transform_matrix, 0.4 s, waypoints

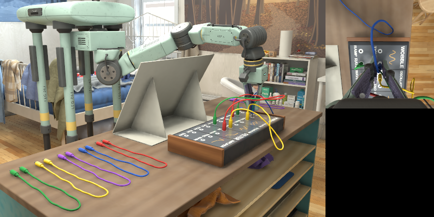R 846 147 95, 0 18 -98, 100 -1 0, 10. Base. Camera 1338 -927 368, -64 73 -24, 76 65 0
matrix: 0.007 1.000 -0.001 0.846 0.984 -0.007 0.178 0.147 0.178 -0.002 -0.984 0.095; gripper: 0.010
base: 0.000 0.000 0.000

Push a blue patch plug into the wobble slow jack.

matrix: 0.006 1.000 0.006 0.846 0.984 -0.007 0.179 0.148 0.180 0.005 -0.984 0.082; gripper: 0.005
